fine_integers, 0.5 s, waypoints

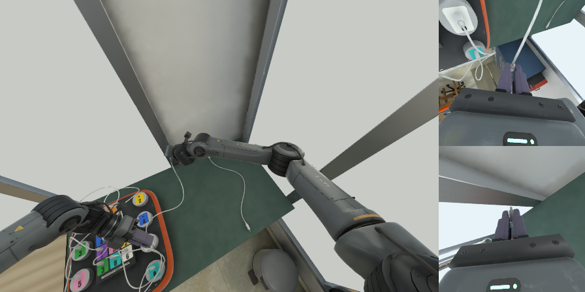R 687 -2 1054, 68 27 -68, -29 -76 -59, 10. L 360 181 1055, -54 -46 -70, -4 -82 57, 10. Base. Camera 224 -33 1671, 51 -27 -82, -46 -89 0
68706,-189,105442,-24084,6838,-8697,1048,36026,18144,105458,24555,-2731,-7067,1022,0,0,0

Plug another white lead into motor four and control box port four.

63712,3866,105375,-20762,11936,-3566,49,43373,31199,105368,23050,-5286,-692,21,-1,2,0
